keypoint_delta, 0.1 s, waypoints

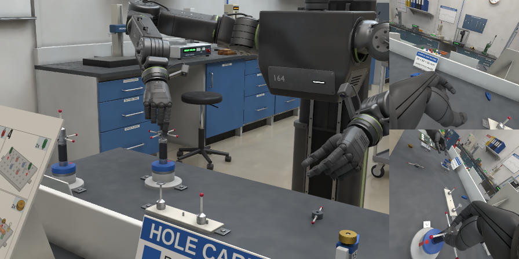R -71 284 1141, 0 100 0, 17 -1 -99, 7, tips 13 26 104, 13 54 105, 6 37 53, -8 36 47, -19 35 43. L 209 280 857, -83 56 5, 5 -1 100, 27, tips 12 -12 104, 13 -67 105, 5 -37 63, -8 -34 56, -18 -33 50. Base. Camera 416, 0 24 97, 100 -1 0

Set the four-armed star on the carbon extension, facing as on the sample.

R500506500502499493500499507t501511497i502489496m500500500r500498501l501499501 L500500500500500496500500505t500500500i500500500m500500499r500500499l500500500 B500500500
